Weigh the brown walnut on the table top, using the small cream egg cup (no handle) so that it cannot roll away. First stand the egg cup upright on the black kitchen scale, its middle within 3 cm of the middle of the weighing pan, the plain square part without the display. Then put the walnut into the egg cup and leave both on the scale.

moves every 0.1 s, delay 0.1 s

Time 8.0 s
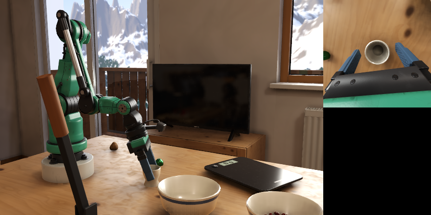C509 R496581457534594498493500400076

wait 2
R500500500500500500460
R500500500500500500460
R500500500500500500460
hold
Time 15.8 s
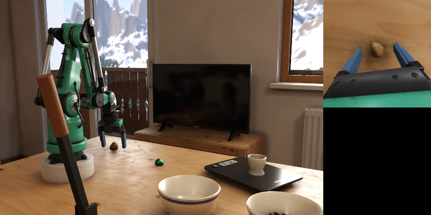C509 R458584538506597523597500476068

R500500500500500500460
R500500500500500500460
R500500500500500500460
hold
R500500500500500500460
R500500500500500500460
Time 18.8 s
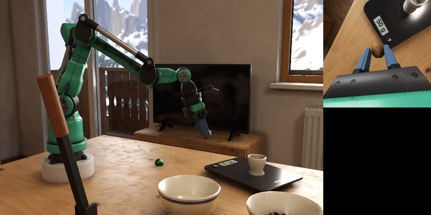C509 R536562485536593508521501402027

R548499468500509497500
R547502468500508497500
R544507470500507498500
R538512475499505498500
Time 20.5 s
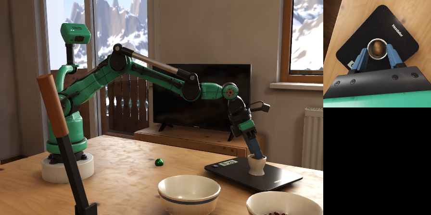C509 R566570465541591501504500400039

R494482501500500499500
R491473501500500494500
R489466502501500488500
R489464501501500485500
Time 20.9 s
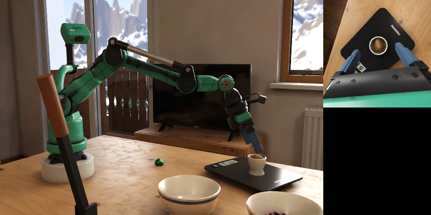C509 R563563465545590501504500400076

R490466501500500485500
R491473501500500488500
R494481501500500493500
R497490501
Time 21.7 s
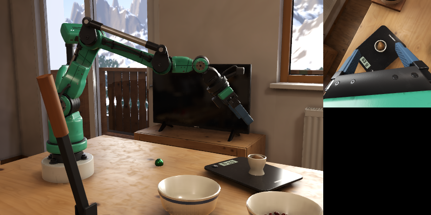C509 R558546466564577502503500400076

hold
hold
hold
hold
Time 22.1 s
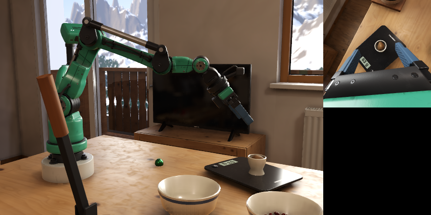C509 R558546466564577502503500400076

hold
hold
hold
hold
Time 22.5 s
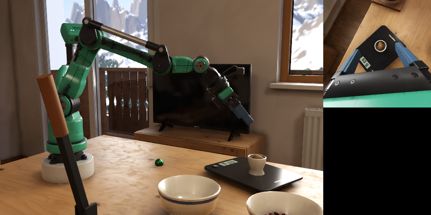C509 R558546466564577502503500400076

done
